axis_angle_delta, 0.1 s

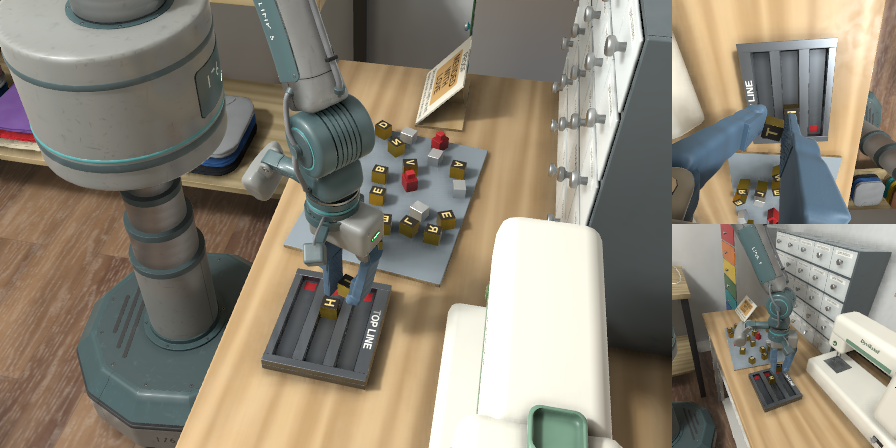R 416 -422 842, 1 1 -100, -87 49 0, 23. Camera 489 -1059 1581, -8 71 -70, 100 9 -2

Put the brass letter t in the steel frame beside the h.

position: -2.3 -2.3 -0.7; rotation: -0.04 0.01 1.00 16.5; gripper: 0.0
